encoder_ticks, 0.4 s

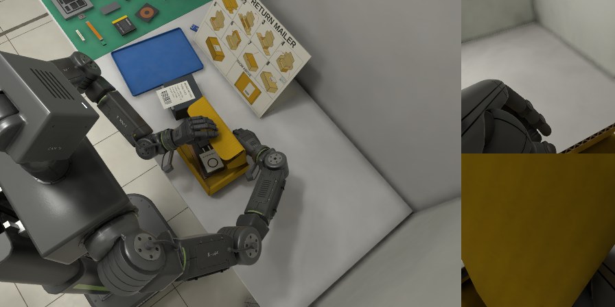R joints 43 21 -58 57 111 -58 -82, 521 -27 797, -7 38 -92, 9 92 38, 36, tips 12 14 104, 18 63 106, 3 63 105, -11 64 102, -23 66 92. L joints 33 35 -90 111 -98 -67 122, 425 -13 986, 87 -48 -10, -9 5 -99, 7, tips 12 -27 105, 18 -47 106, 3 -47 105, -11 -47 102, -23 -49 92. Torso joints 761. Base. Camera 121 -323 1934, 30 23 -93, 79 -60 11
2536,2291,1391,2700,3307,1388,1115,36,12,14,104,18,63,106,3,63,105,-11,64,102,-23,66,92,2420,2446,1020,3305,929,1284,3434,7,12,-27,105,18,-47,106,3,-47,105,-11,-47,102,-23,-49,92,761,0,0,2048

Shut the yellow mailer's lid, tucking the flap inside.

2536,2291,1391,2701,3307,1388,1116,37,12,14,104,18,63,106,4,63,105,-11,64,102,-23,66,92,2423,2463,1027,3331,974,1315,3427,11,12,-25,105,18,-49,106,3,-49,105,-11,-50,102,-23,-51,92,761,0,0,2048
